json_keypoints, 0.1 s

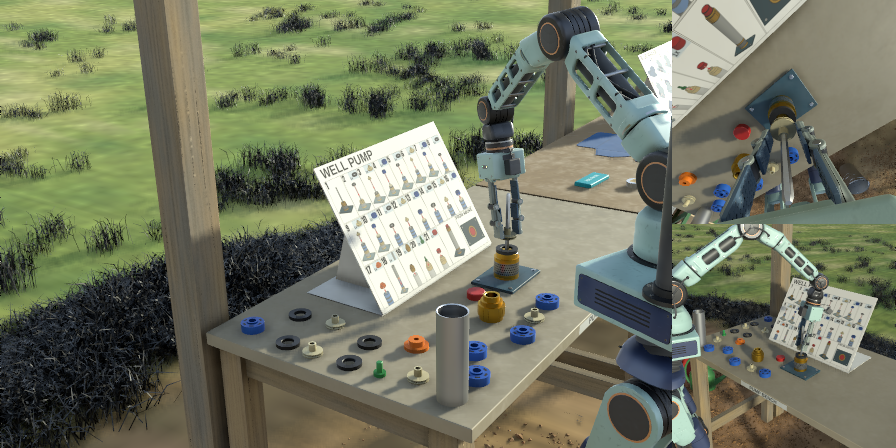R 543 -75 934, -20 2 -98, -3 -100 -1, 42. Base. Camera -872 1195 1656, 81 -46 -35, -51 -86 -4
{"arm": {"points": [567.3, -76.4, 1051.1, 543.7, -43.8, 933.9, 541.7, -105.3, 933.4]}, "base": [0.0, 0.0, 0.000]}

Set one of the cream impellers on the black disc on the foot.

{"arm": {"points": [566.8, -76.3, 1030.2, 543.4, -48.3, 912.9, 541.7, -100.7, 912.5]}, "base": [0.0, -0.1, 0.000]}
